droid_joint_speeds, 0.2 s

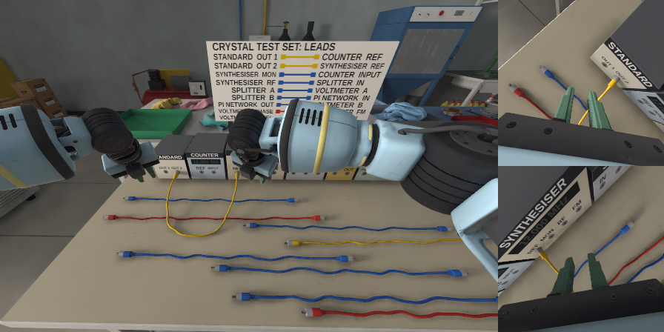R joints 130 9 -97 79 -107 86 -77, 631 -28 101, 41 -14 -90, -51 -86 -10, 24. L joints 134 49 -101 95 74 -76 80, 637 313 101, 41 14 -90, 49 -87 9, 24. Torso joints 329. Base. Head 0 37. Camera 226 0 444, 80 0 -60, 0 -100 0

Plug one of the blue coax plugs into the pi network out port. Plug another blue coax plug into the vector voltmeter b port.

[0.01, 0.08, -0.03, 0.21, 0.07, 0.35, 0.71, 0.78, 0.04, 0.04, -0.08, 0.19, -0.13, -0.35, 0.81, 0.78, 0.002, 0.000, 0.000, 0.00, 0.00, 0.00]
